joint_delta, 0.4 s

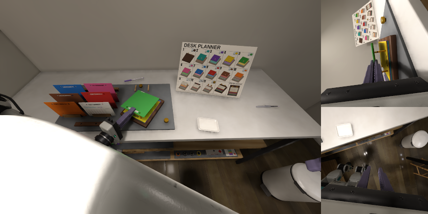R joints 118 74 -104 124 -76 97 -130, 350 -320 1031, 0 0 -100, 0 -100 0, 30. L joints 37 74 -114 125 -75 -79 -140, 390 298 888, 99 -8 -8, -8 0 -100, 2. Torso joints 380. Base. Head 24 52. Camera 139 31 1343, 57 25 -78, 41 -91 0

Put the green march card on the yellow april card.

L495490501488499496504498 B500500500
